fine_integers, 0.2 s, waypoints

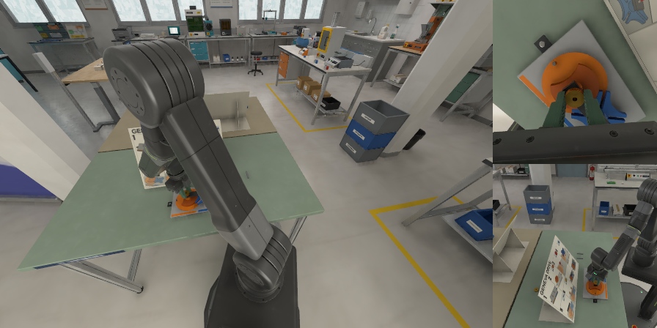R 288 360 70, 0 0 -100, 98 -19 0, 25. Base. Camera -89 17 675, 70 13 -70, 19 -98 0
28791,36041,7019,24227,19948,-17,2541,0,0,0

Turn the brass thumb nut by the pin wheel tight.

28750,36077,7051,22080,22387,28,3541,-1,2,1
